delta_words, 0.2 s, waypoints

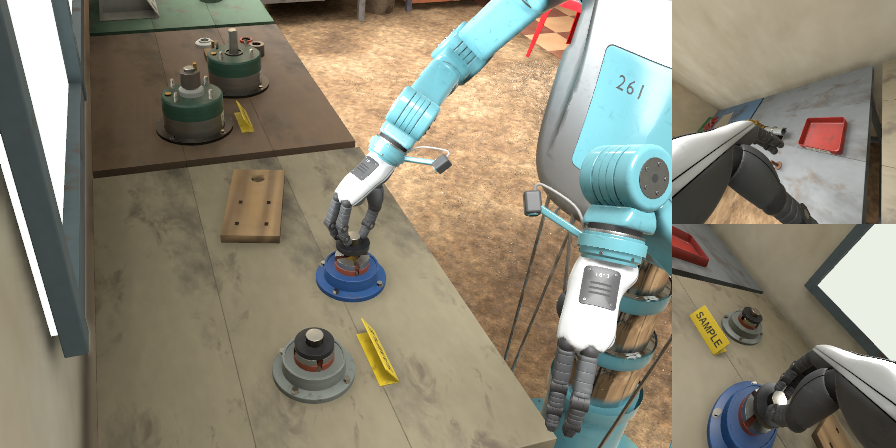R 52 662 909, -4 100 -3, -84 -5 -55, 18, tips 16 29 124, 21 63 125, 4 62 125. L 259 539 488, 0 100 0, 32 0 95, 96, tips 15 12 123, 21 -106 124, 4 -106 125. Base. Camera 760, 2 58 82, 100 -3 0

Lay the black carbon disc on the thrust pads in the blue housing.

R down 9 close 15t501510497i500494499m501497499 B500500500
